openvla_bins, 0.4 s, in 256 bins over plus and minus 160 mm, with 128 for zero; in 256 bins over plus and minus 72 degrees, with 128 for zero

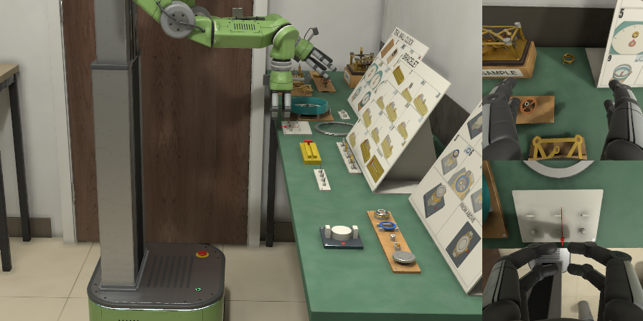R 116 -126 2055, -2 94 33, 2 33 -94, 13, tips 18 -15 131, 18 15 131, -18 14 131, -18 -14 131. L 319 -336 2485, 81 57 16, -4 32 -94, 126, tips 18 79 144, 18 -79 144, -18 -79 144, -18 79 144. Base. Camera 587, 2 -94 -33

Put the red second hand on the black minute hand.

128 131 129 128 128 128 23 128 129 128 128 128 128 128 128 128 128 128 128 128 128 128 128 128 128 255 128 128 128 128 128 128 128 128 128 128 128 128 128 128 128
